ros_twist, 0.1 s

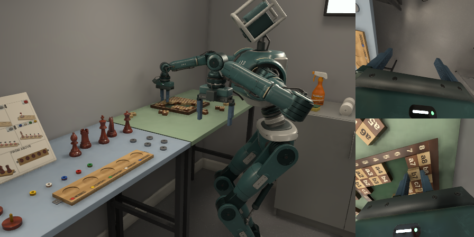R 518 -434 850, 0 0 -100, 87 -50 0, 28. L 266 439 1013, 0 1 -100, -86 50 0, 110. Base. Camera 357 1549 1373, 4 -95 -31, -100 -4 2

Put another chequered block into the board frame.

right_twist: {linear: {x: 0.003, y: -0.005, z: -0.014}, angular: {x: 0.00, y: 0.00, z: 0.00}}
right_gripper: {position: 0.017}
left_twist: {linear: {x: 0.000, y: 0.000, z: 0.000}, angular: {x: 0.00, y: 0.00, z: 0.00}}
left_gripper: {position: 0.110}
cmd_vel: {linear: {x: 0.000, y: 0.000}, angular: {z: 0.00}}
